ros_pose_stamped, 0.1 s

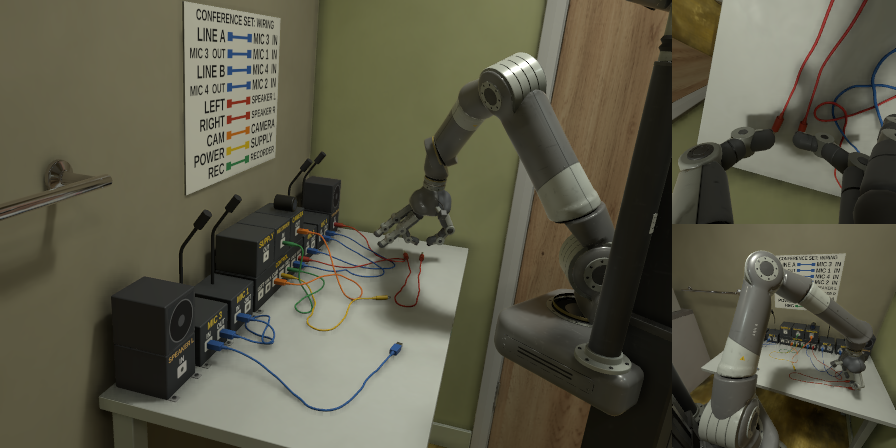R 583 -72 58, 15 -7 -99, 49 87 1, 21, tips 0 -23 158, 30 125 157, 0 21 160, -30 124 157. Camera -430 1059 574, 74 -60 -30, -61 -79 7
pose: {position: {x: 0.5832, y: -0.0723, z: 0.0580}, orientation: {x: 0.253, y: 0.964, z: -0.015, w: 0.084}}
gripper: {position: 0.0207}
thumb: {thumb_x: 0.0000, thumb_y: -0.0231, thumb_z: 0.1581}
index: {index_x: 0.0303, index_y: 0.1249, index_z: 0.1569}
middle: {middle_x: 0.0000, middle_y: 0.0209, middle_z: 0.1600}
ring: {ring_x: -0.0303, ring_y: 0.1244, ring_z: 0.1570}

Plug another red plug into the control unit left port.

pose: {position: {x: 0.5828, y: -0.0731, z: 0.0360}, orientation: {x: 0.249, y: 0.964, z: -0.015, w: 0.088}}
gripper: {position: 0.0208}
thumb: {thumb_x: 0.0000, thumb_y: -0.0231, thumb_z: 0.1579}
index: {index_x: 0.0303, index_y: 0.1239, index_z: 0.1575}
middle: {middle_x: 0.0000, middle_y: 0.0216, middle_z: 0.1598}
ring: {ring_x: -0.0303, ring_y: 0.1241, ring_z: 0.1571}
